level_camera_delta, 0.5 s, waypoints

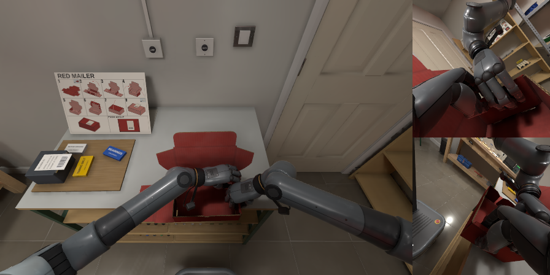R 115 670 239, 0 100 -1, -100 0 1, 5, tips 16 37 123, 24 58 125, 6 58 124, -14 59 121. L 101 634 306, 57 81 12, -79 58 -18, 13, tips 17 -31 124, 25 -60 124, 6 -61 125, -14 -61 121. Base. Head 0 50. Camera 1515, 0 77 64, 100 0 0

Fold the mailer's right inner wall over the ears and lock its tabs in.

R501500500500499499495t503513496i500494498m500494497r500499500 L494505500499499503499t500500500i500497501m500503499r500498501 B500500501 E500500
